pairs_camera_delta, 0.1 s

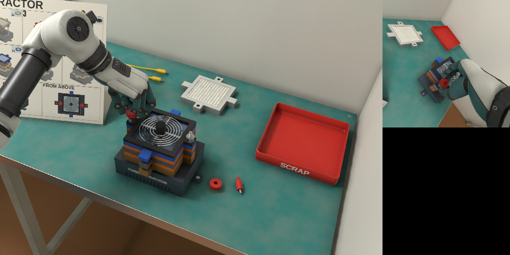R -130 -39 884, -6 72 70, 100 4 4, 24, tips 15 27 125, 24 66 126, 7 66 125, -10 40 66, -21 39 60. Base. Camera 733, 6 -73 -69

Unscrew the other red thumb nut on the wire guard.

position x=+1 y=+1 z=+1 rotation rx=-0.8 ry=+1.6 rz=+1.0 grip=-17 thumb thumb_x=+0 thumb_y=+3 thumb_z=+0 index index_x=+0 index_y=-6 index_z=+0 middle middle_x=+0 middle_y=-3 middle_z=+0 ring ring_x=+0 ring_y=+1 ring_z=-1 little little_x=-1 little_y=+0 little_z=-1 | base forward=+0 left=+0 turn_left=+0.0
